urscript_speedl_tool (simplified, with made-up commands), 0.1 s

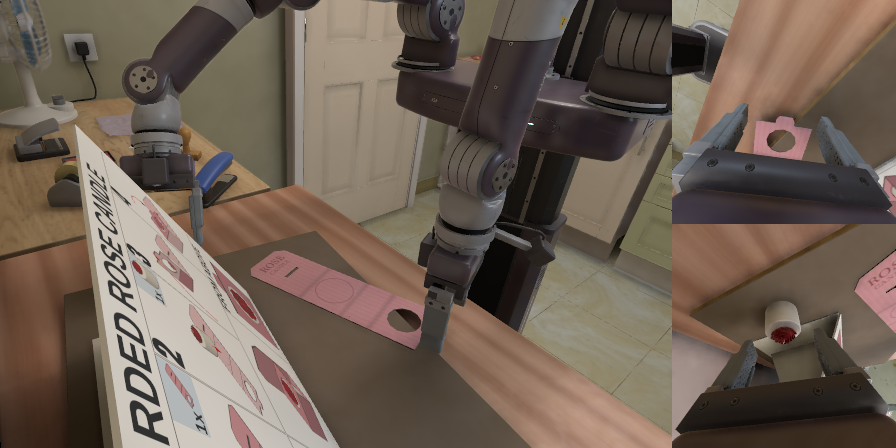R -232 338 507, 12 87 -48, 97 1 26, 79. L 169 388 423, 2 100 0, -52 1 -86, 94. Base. Camera 434, 3 51 86, 100 -5 0

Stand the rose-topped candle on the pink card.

right: speedl(in_tool([0.000, 0.000, 0.000, 0.00, 0.00, 0.00]), a=5)
right: rq_move(41)
left: speedl(in_tool([-0.005, 0.005, 0.010, 0.00, 0.00, 0.00]), a=5)
left: rq_move(0)
set_base([0.000, 0.000, 0.00])
